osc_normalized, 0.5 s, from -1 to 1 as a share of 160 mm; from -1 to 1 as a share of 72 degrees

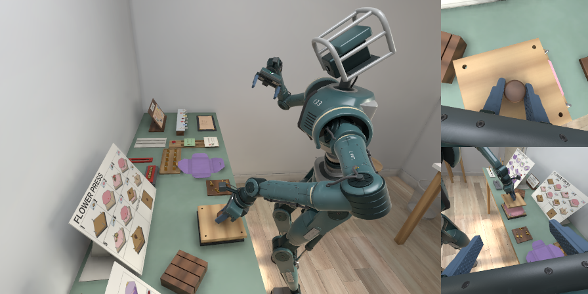R 338 -141 432, 11 87 -47, 92 9 39, 110. L 411 401 106, 54 -5 -84, -12 -99 -1, 31. Base. Camera 300 993 754, 18 -84 -51, -97 -24 5

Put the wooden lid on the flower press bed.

[0.000, 0.000, 0.000, 0.000, 0.000, 0.000, -1.00, 0.049, -0.154, -0.020, 0.000, 0.000, 0.000, 0.99, 0.000, 0.000, 0.000]
